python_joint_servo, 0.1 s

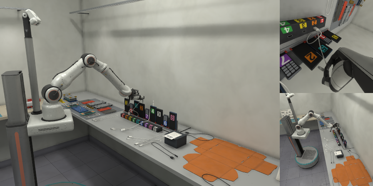R joints -14 46 91 -42 -41 -50, 857 279 978, 97 8 -25, -15 95 -29, 0, tips 24 56 155, 27 74 157, 10 64 89, -15 61 80, -31 59 72. Torso joints 577. Base. Camera 106 -1652 1538, 34 91 -24, 94 -35 -1
arm.servo_j([-0.238, 0.812, 1.592, -0.727, -0.708, -0.868])
arm.gripper.move(0.000)
arm.move_thumb(0.024, 0.056, 0.155)
arm.move_index(0.027, 0.074, 0.157)
arm.move_middle(0.010, 0.064, 0.089)
arm.move_ring(-0.015, 0.061, 0.080)
arm.move_little(-0.031, 0.059, 0.072)
torso.move(0.577)
base.move(0.000, 0.000, 0.000)

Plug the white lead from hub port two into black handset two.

arm.servo_j([-0.238, 0.817, 1.588, -0.723, -0.710, -0.871])
arm.move_thumb(0.025, 0.061, 0.152)
arm.move_index(0.027, 0.069, 0.154)
arm.move_middle(0.010, 0.064, 0.090)
arm.move_ring(-0.015, 0.061, 0.079)
